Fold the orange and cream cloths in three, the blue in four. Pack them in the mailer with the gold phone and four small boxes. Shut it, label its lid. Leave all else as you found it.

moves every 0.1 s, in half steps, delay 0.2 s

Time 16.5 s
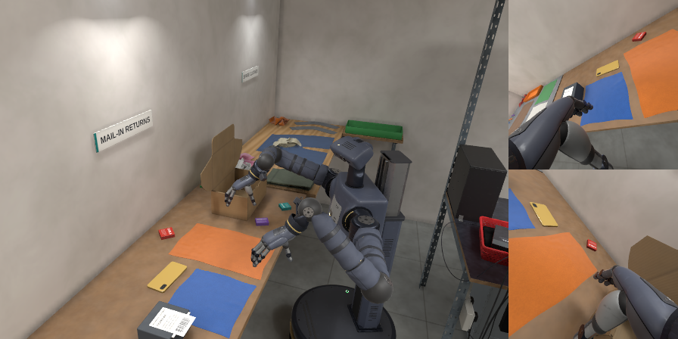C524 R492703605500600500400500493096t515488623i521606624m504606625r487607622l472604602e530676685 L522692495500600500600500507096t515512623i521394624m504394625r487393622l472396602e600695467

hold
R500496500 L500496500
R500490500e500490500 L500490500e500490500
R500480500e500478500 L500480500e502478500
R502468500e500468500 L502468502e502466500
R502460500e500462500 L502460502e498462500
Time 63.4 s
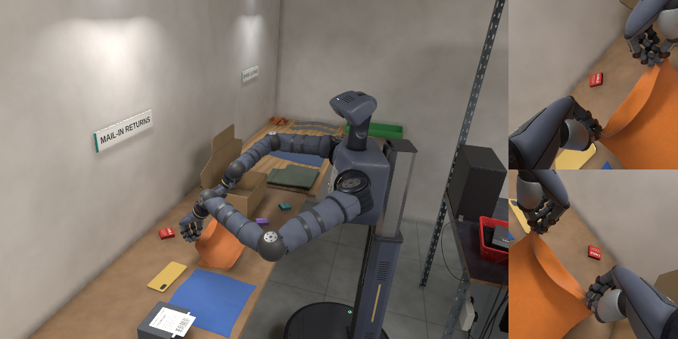C524 R466709595509600500400509499000t516543622i522556625m504555624r488551622l473553610e528650665 L450709549507600495582491444000t514459624i522451625m505452626r487453621l472451610e520667479

R502476498498502498500 L502476498
R502478498 L502478500
R502486500500500500500 L502486500
hold
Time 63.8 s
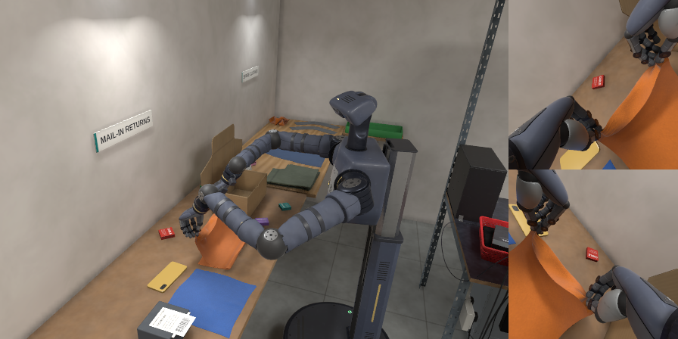C524 R466704595509600499400509500000t516543622i522556625m504555624r488551622l473553610e528648665 L450704549507600495582491444000t514459624i522451625m505452626r487453621l472451610e519665479

R500500500
L500500500
hold
L500502500e500492498
R498510502 L498510500
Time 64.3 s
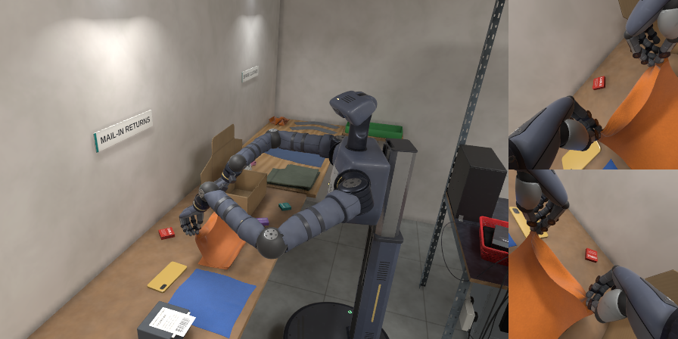C524 R466703595509600500400509499000t516543622i522556625m504555624r488551622l473553610e528647665 L450703549507600495582491444000t514459624i522451625m505452626r487453621l472451610e519665479

R496520502 L496518502
R494524502 L494524502
R494522502 L494524502
R496522502 L494522500
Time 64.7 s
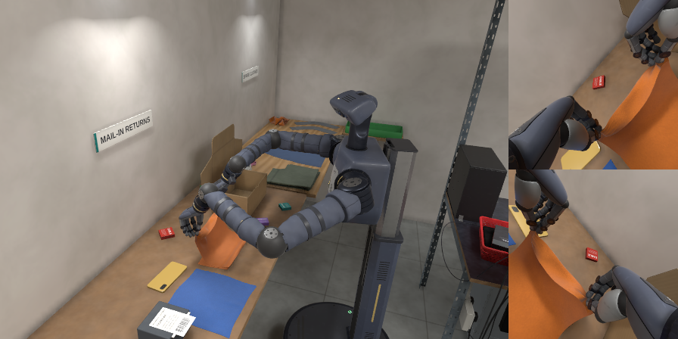C524 R466705595509600500400509499000t516543622i522556625m504555624r488551622l473553610e528649665 L450705549507600495582491444000t514459624i522451625m505452626r487453621l472451610e519666479

R498522502 L496520500
R506516498 L506516498
R516512494e502498504 L516512496
R522508494 L522510494502498500500
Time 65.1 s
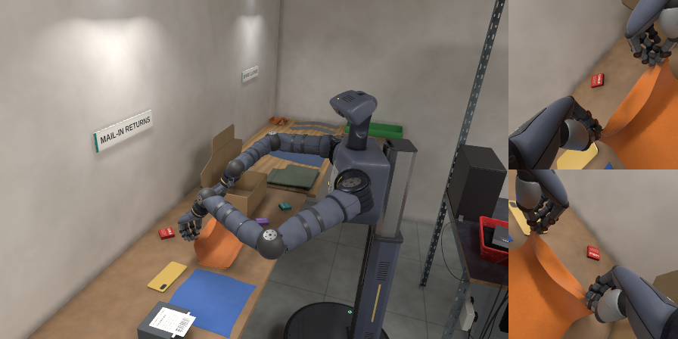C524 R465710595509600500400509499000t516543622i522556625m504555624r488551622l473553610e528651665 L448710549507600495582491444000t514459624i522451625m505452626r487453621l472451610e519667480

R522508494 L522508492
R522510494 L522508492500500500500
R520510494 L520508494
R520508492 L520510494
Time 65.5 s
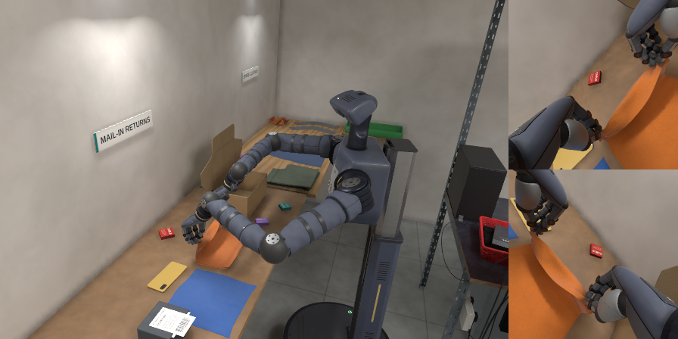C524 R469712594509600500400509499000t516543622i522556625m504555624r488551622l473553610e528651665 L452712548507600496583492444000t514459624i522451625m505452626r487453621l472451610e522669477

R520508492 L522510494
R520510492 L522510492
R520512494 L520510494
R520514494 L518512494
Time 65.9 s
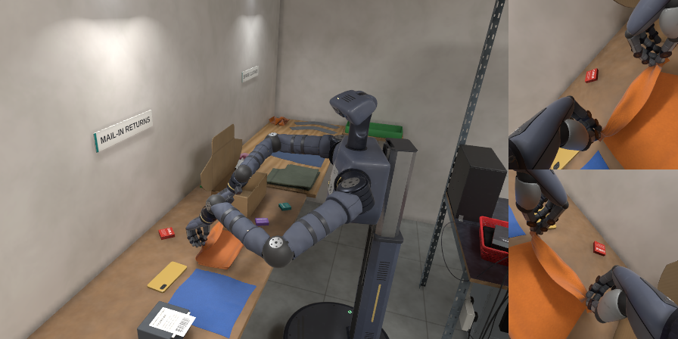C524 R473714592509600500400509499000t516543622i522556625m504555624r488551622l473553610e528653665 L457714546507600495582492444000t514459624i522451625m505452626r487453621l472451610e524670473

R518514496 L518514494
R518512494 L518514494
R518512494 L518512494
R518512494 L518512494
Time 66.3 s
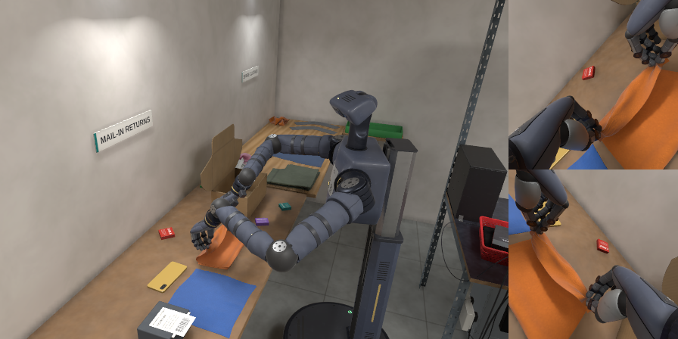C524 R478717591509600500400509499000t516543622i522556625m504555624r488551622l473553610e529655666 L461717545507600495582492444000t514459624i522451625m505452626r487453621l472451610e528671470

R518512494 L518514494
R520514494 L518512496
R520514494 L518512494
R518512494e500502500 L520512494
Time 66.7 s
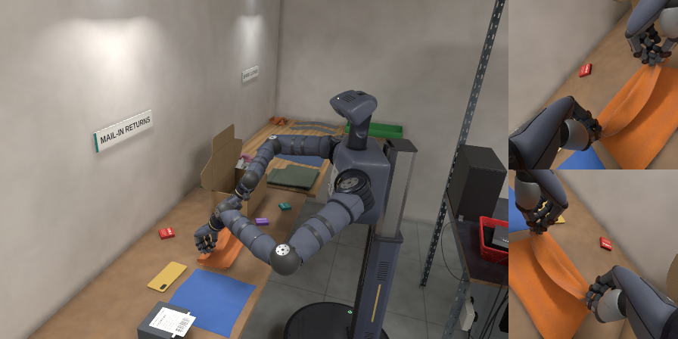C524 R481720589509600500400509499000t516543622i522556625m504555624r488551622l473553610e529657666 L465720543507600495582492444000t514459624i522451625m505452626r487453621l472451610e530672467

R518512494e498500496 L520514494
R516512494 L516514494
R514514494 L514514494
R514516496 L514514496
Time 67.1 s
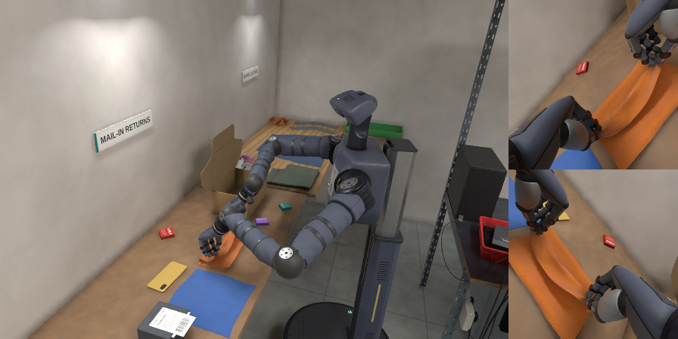C524 R485723588509600500400509499000t516543622i522556625m504555624r488551622l473553610e529658665 L469723542507600496582492444000t514459624i522451625m505452626r487453621l472451610e532673465

R516516496 L514514496
R516516496 L514514496
R514514496 L514516496
R514514496 L516516496
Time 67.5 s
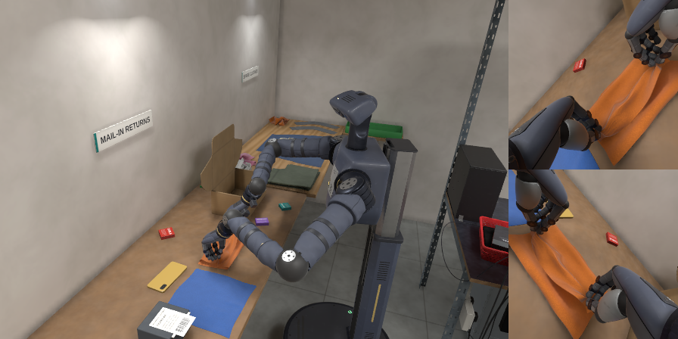C524 R489726587509600500400509499000t516543622i522556625m504555624r488551622l473553610e529660665 L472726541507600496582492444000t514459624i522451625m505452626r487453621l472451610e535674463

R514514496 L514514496
L508508498
hold
R500500500 L500500500
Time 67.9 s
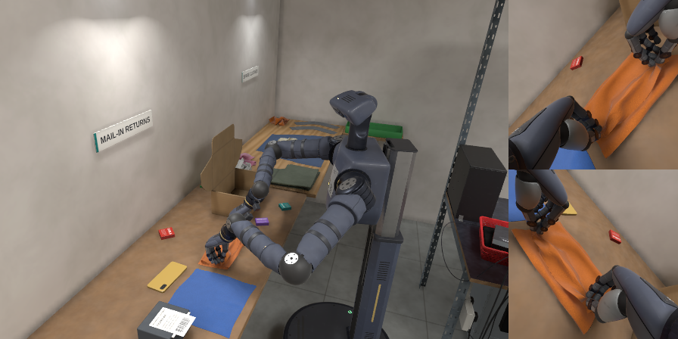C524 R491729586509600500400509499000t516543622i522556625m504555624r488551622l473553610e529662664 L475729540507600496582492444000t514459624i522451625m505452626r487453621l472451610e536675462

hold
hold
R504504500500498510500 L504504496504500508500
R508506500500498520500 L508506494508502514500t504470485i497518492m500510494
R510504500500500516500t501513494i498492497m500499499r499505501l499505501 L510504494508502512500t503482491i498508496m499501497r499493501l499494501
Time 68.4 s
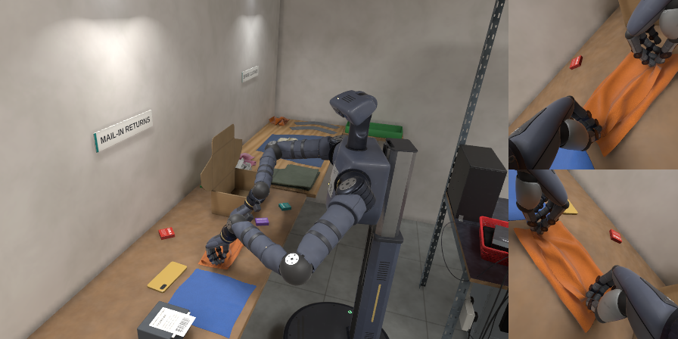C524 R491730586506600500400506499000t516543622i522556625m504555624r488551622l473553610e530663664 L475730540505600497583494444000t514459624i522451625m505452626r487453621l472451610e538675461

R508502498t500493501i499507500m500511501r500511500l497514501 L506500498t501504499i499490501m498488500r499484502l498484501
R506502500t499478502i499515500m500518501r500521500l499521500 L504500498t501518500i500477500m499478499r500476501l500475500
R506502500t500475502i500517500m500517500r500518500l501517499 L504502498t501525501i499478500m499481500r501483500l501478499
R506500502i500514500m500511500r500511500 L506500498i500485499m500488499r502492499
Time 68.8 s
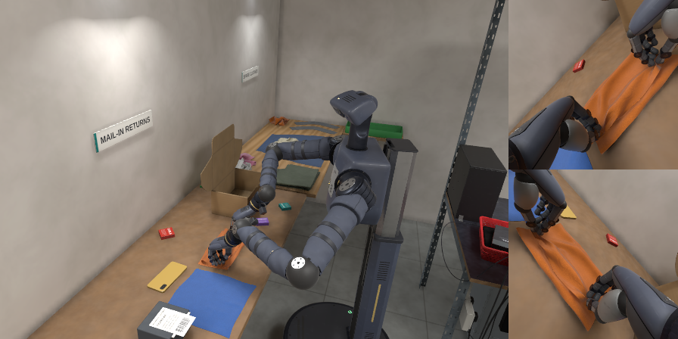C524 R493730586499600500400499499002t516542622i521558625m504560625r487558622l471562611e530664665 L476730539500600500582501443000t515458623i521447626m504445626r486443623l471441611e541676458

R506498500t500492500i500507500m500504500r500506499l501505499 L506498496t500510501i500492500m499492500r501493499
R506498500 L506498496i500497500
R506500500r500502500 L506500498
R506500500 L504500498t500499500
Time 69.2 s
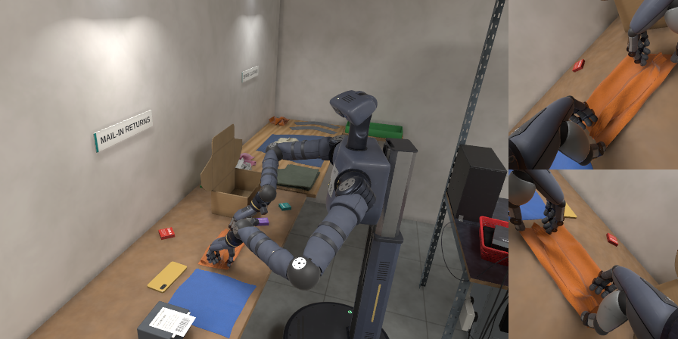C524 R494730586499600500400499499041t515519624i521574625m504574625r487574622l472576609e531665665 L477730538500600500582500443040t515482624i521427625m504428625r488428622l472424609e542675457

R506500500 L504500496
R506500500 L506500496
R506498500 L506498498
R504490500e496486500 L504490498
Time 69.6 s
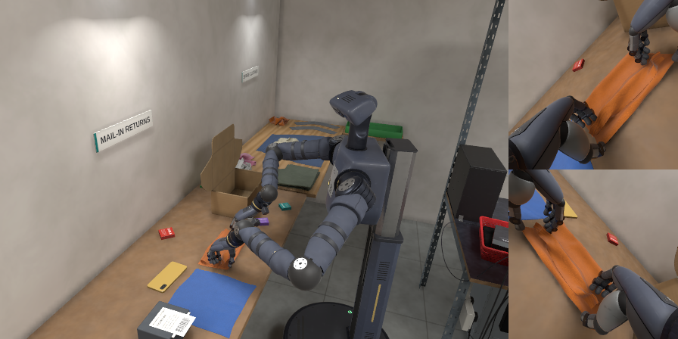C524 R496730586499600500400499499041t515519624i521575625m504575625r487575622l472577609e531665665 L479730538500600500582500443041t515481625i521426625m504426625r488425622l472423609e543675456

R502478500 L500480500
R500462500 L500462500e492480498
R500448500 L500446500e492474494
R500432500 L500432500e492472494
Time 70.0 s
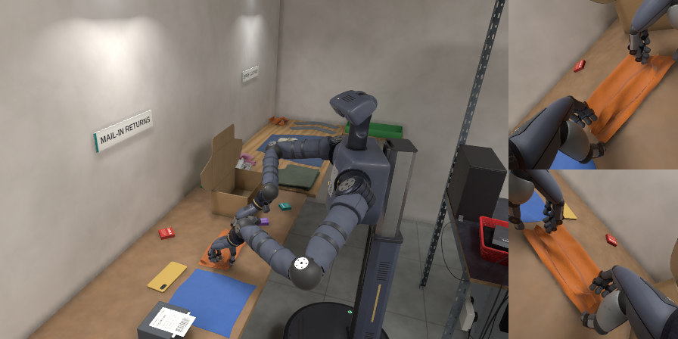C524 R496727586499600500400499499041t515519624i521575625m504575625r487575622l472577609e530663665 L479727537500600500582500443041t516481625i521426625m504426625r488425622l472423609e543674456

R500424500 L502424502
R500420500 L502420500
R502426500 L500426500
R500454500 L500454500
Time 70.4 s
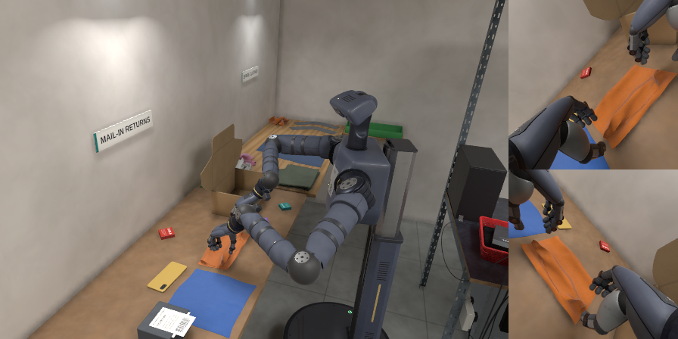C524 R496712586499600500400499499041t515519624i521575625m504575625r487575622l472577609e529656666 L479712538500600500582500443041t516481625i521426625m504426625r488425622l472423609e541668455

R500484500 L500484500
hold
hold
hold
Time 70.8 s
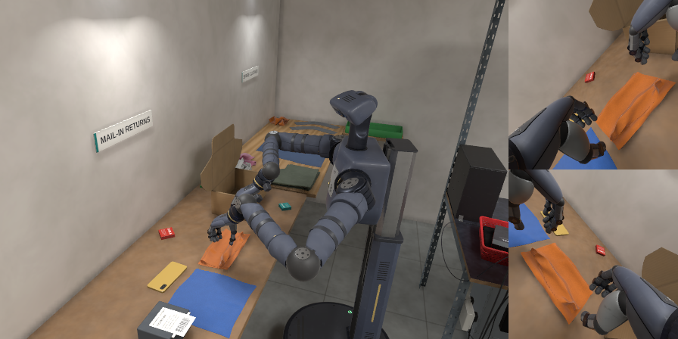C524 R496704586499600500400499499041t515519624i521575625m504575625r487575622l472577609e529651667 L479704537500600500582500443041t515481625i521426625m504426625r488425622l472423609e540665454

R490502486500484500500m500501500r500501500l500501500 L497490474500498500500
R477504472500470500500t500499500i500501500e496490492 L497480446500496500500l500499500
R473504465500466500500 L495474434500496500500
R473504463500466500500t500498500i500502500m500502500r500502500l500502500 L497474434500496500500e537468469
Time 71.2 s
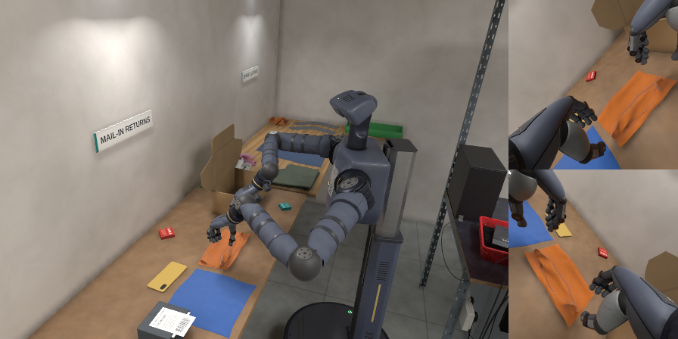C524 R494705583500600500401500488041t515519624i521575625m504575625r487576622l472578609e529650666 L479702532500600500583500444041t516481625i521426625m504426625r488425622l472423609e543663451

R475504464500466500500 L495476434500496500500
R475506466500466500500t500498500i500502500m500502500r500502500l500502500 L497476436500496498500t499500500i500499500
R475506466498466500500 L497478436498496498500
R473504465498464500500t500498500i500502500m500501500r500502500l500502500 L495476434498496500500
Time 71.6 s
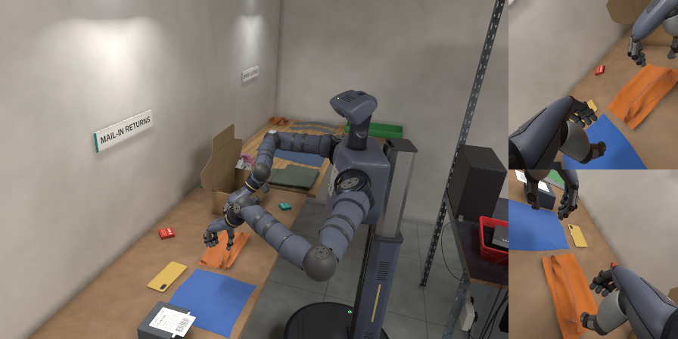C524 R489705576500600501406500466045t515517624i521577625m504577625r487577622l472579609e527649664 L478697519500600500584500446041t515481625i521426625m504426625r488425622l472423609e550658446

R473504467500466500500m500501500 L495476434500496500500
R475504466500466500500t500498500m500502500r500502500 L495476434500496500500t500501500m500499500r500499500
R475504464500466500500 L497476436500496500500
R473506467500466500500 L497478438500496500500
